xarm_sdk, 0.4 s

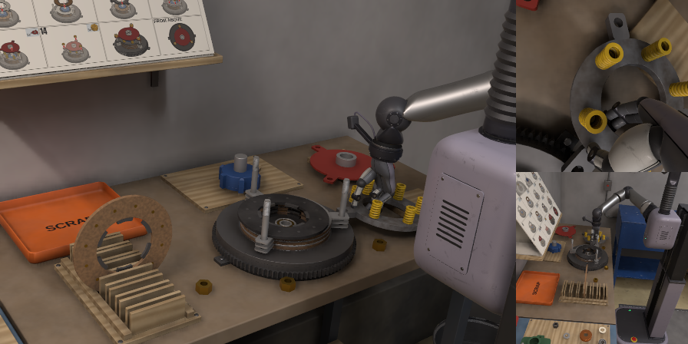R 458 -181 46, 12 67 -73, -16 -72 -68, 20, tips 13 33 99, 20 69 105, 5 63 107, -8 36 47. Base. Camera -399 767 676, 71 -57 -41, -60 -80 8
arm.set_servo_cartesian([457.8, -180.8, 45.9, -137.1, 0.9, -11.4])
arm.set_gripper_position(212)
arm.move_thumb(12.9, 33.5, 99.5)
arm.move_index(19.6, 69.0, 105.4)
arm.move_middle(5.0, 63.4, 106.6)
arm.move_ring(-8.2, 36.1, 46.8)
base.move(0.0, 0.0, 0.0)

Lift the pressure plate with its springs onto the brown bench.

arm.set_servo_cartesian([456.5, -181.8, 45.4, -138.3, 1.0, -11.4])
arm.set_gripper_position(443)
arm.move_thumb(12.8, 15.8, 104.1)
arm.move_index(19.6, 73.2, 105.3)
arm.move_middle(5.0, 68.2, 105.6)
arm.move_ring(-8.2, 34.1, 51.8)
base.move(0.0, 0.1, 0.0)
